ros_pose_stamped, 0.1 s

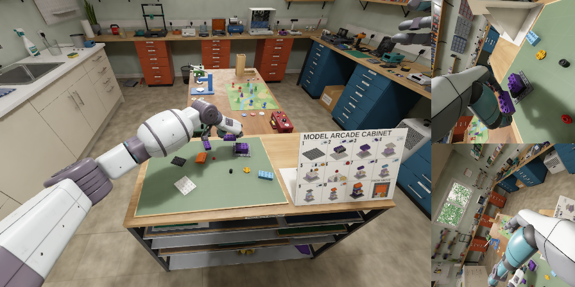R 519 -417 617, 72 69 -12, 61 -70 -38, 119, tips 21 -14 152, 30 130 154, 6 130 155. L 793 -126 99, 49 -4 -87, 7 100 -1, 36, tips 21 -20 153, 22 -97 154, 8 -56 79. Camera 141 -6 670, 72 -5 -69, -7 -100 0
right_pose: {position: {x: 0.5193, y: -0.4171, z: 0.6172}, orientation: {x: -0.735, y: -0.138, z: -0.556, w: 0.363}}
right_gripper: {position: 0.1190}
right_thumb: {thumb_x: 0.0213, thumb_y: -0.0136, thumb_z: 0.1519}
right_index: {index_x: 0.0300, index_y: 0.1296, index_z: 0.1536}
right_middle: {middle_x: 0.0057, middle_y: 0.1302, middle_z: 0.1545}
left_pose: {position: {x: 0.7934, y: -0.1262, z: 0.0995}, orientation: {x: 0.034, y: 0.967, z: -0.013, w: 0.253}}
left_gripper: {position: 0.0361}
left_thumb: {thumb_x: 0.0213, thumb_y: -0.0196, thumb_z: 0.1529}
left_index: {index_x: 0.0223, index_y: -0.0966, index_z: 0.1545}
left_middle: {middle_x: 0.0085, middle_y: -0.0556, middle_z: 0.0790}

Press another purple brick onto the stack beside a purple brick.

right_pose: {position: {x: 0.5193, y: -0.4171, z: 0.6171}, orientation: {x: -0.735, y: -0.139, z: -0.556, w: 0.363}}
left_pose: {position: {x: 0.7927, y: -0.1698, z: 0.0936}, orientation: {x: 0.059, y: 0.965, z: -0.021, w: 0.255}}
left_gripper: {position: 0.0210}
left_thumb: {thumb_x: 0.0241, thumb_y: -0.0540, thumb_z: 0.1448}
left_index: {index_x: 0.0267, index_y: -0.0625, index_z: 0.1464}
left_middle: {middle_x: 0.0085, middle_y: -0.0548, middle_z: 0.0796}
